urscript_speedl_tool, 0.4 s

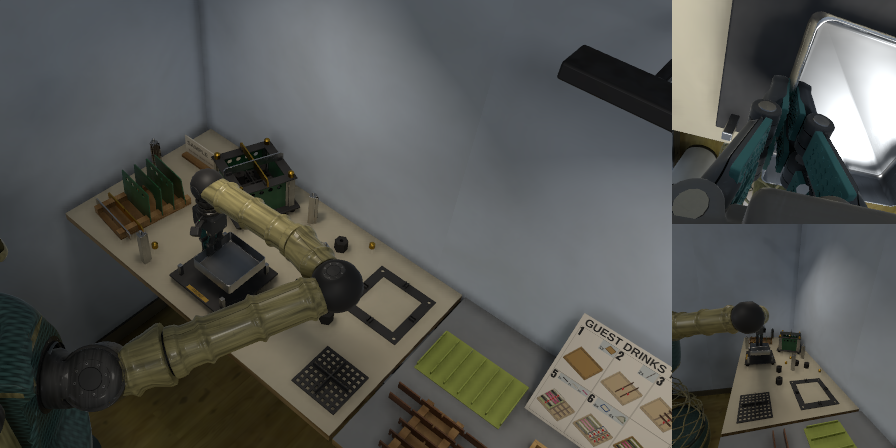R -236 1435 1269, -1 100 0, 77 0 -64, 3. Base. Camera 2332, 6 72 69, 100 -8 0

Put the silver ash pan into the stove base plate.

speedl(in_tool([0.009, -0.055, 0.093, 0.00, 0.00, 0.00]), a=5)
rq_move(255)
set_base([0.000, 0.000, 0.000])
